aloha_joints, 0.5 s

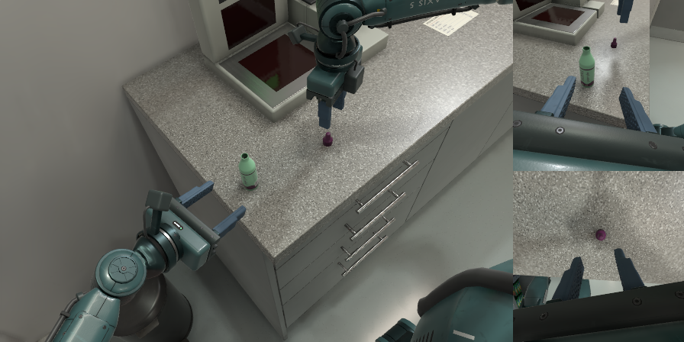R joints 109 40 -110 94 -76 82 -147, 491 -196 103, 0 0 -100, 31 -95 0, 44. L joints 78 56 -94 107 138 -24 106, 479 69 93, 24 -89 -39, -97 -20 -15, 62. Torso joints 410. Camera 158 174 628, 50 -28 -82, -62 -78 -11
[1.362, 0.980, -1.638, 1.875, 2.402, -0.421, 1.842, 0.56, 1.903, 0.696, -1.920, 1.647, -1.329, 1.428, -2.566, 0.40, 0.410]

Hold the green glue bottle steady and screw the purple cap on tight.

[1.123, 0.951, -1.529, 1.880, 2.463, -0.186, 1.835, 0.54, 1.831, 0.686, -1.939, 1.632, -1.381, 1.366, -2.606, 0.40, 0.409]
